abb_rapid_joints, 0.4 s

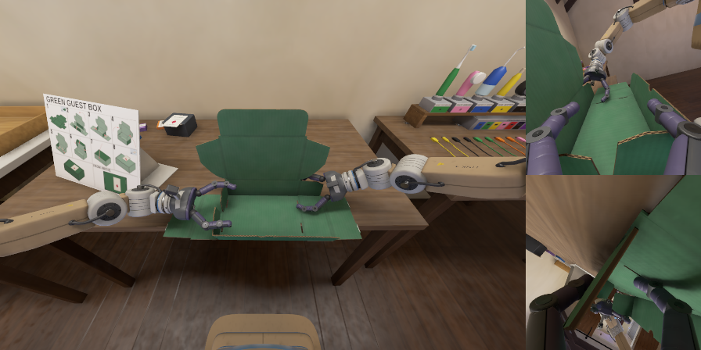R joints 94 38 -126 82 1 34 -51, 484 -116 31, 11 84 -53, -86 -19 -47, 54, tips 0 -35 146, 0 35 147. L joints 61 50 -85 92 -8 48 134, 399 93 97, -1 -100 -4, -98 2 -20, 91, tips 0 54 146, 0 -54 147. Torso joints 392. Base. Head 0 44. Camera 113 0 485, 72 0 -70, 0 -100 0
T_ROB_R: MoveAbsJ [93.8,38.2,-126.4,82.5,0.6,33.7,-51.0], vmax, fine, tool0;
T_ROB_R: g_MoveTo 53.6;
T_ROB_R: Set_thumb [0.0,-35.2,146.0];
T_ROB_R: Set_index [0.0,35.0,146.6];
T_ROB_L: MoveAbsJ [60.7,50.0,-85.4,91.8,-7.6,47.6,133.7], vmax, fine, tool0;
T_ROB_L: g_MoveTo 91.0;
T_ROB_L: Set_thumb [0.0,53.8,146.0];
T_ROB_L: Set_index [0.0,-53.8,146.7];
Set_torso [392.1];
Set_base [0.0,0.0,0.0];
Set_head [0.1,44.0];

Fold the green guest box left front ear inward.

T_ROB_R: MoveAbsJ [93.2,38.2,-126.7,82.7,1.1,32.6,-51.8], vmax, fine, tool0;
T_ROB_R: g_MoveTo 56.7;
T_ROB_R: Set_thumb [0.0,-31.2,145.0];
T_ROB_R: Set_index [0.0,41.6,148.0];
T_ROB_L: MoveAbsJ [60.8,45.5,-84.3,82.9,-9.8,51.6,136.9], vmax, fine, tool0;
T_ROB_L: g_MoveTo 90.6;
T_ROB_L: Set_thumb [0.0,53.6,146.0];
T_ROB_L: Set_index [0.0,-54.0,146.8];
Set_base [0.1,0.0,0.0];
